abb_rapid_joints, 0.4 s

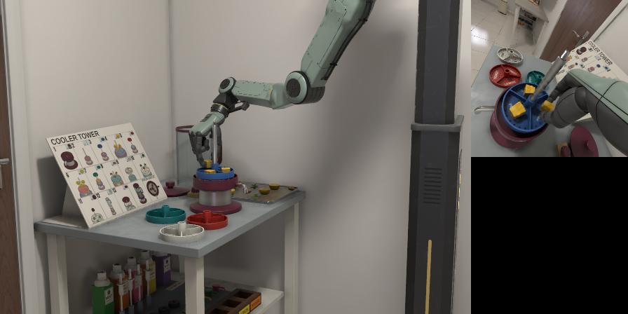R joints 28 28 64 37 -92 -78, 619 -144 156, -9 6 -99, 59 80 0, 9, tips 19 37 149, 21 78 150, 9 53 79, -13 50 70. Torso joints 832. Camera -238 1842 548, 35 -92 -17, -93 -36 -1
MoveAbsJ [28.2,28.3,63.9,37.3,-91.5,-78.4], vmax, fine, tool0;
g_MoveTo 9.0;
Set_thumb [19.3,37.1,149.1];
Set_index [20.6,77.6,150.4];
Set_middle [8.5,52.9,78.6];
Set_ring [-13.2,50.3,70.4];
Set_torso [832.5];

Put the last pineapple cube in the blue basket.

MoveAbsJ [28.2,27.5,62.0,37.3,-89.4,-80.1], vmax, fine, tool0;
g_MoveTo 0.0;
Set_thumb [20.3,43.5,147.8];
Set_index [21.4,71.2,149.0];
Set_middle [8.4,52.9,79.3];
Set_ring [-13.2,49.9,70.7];
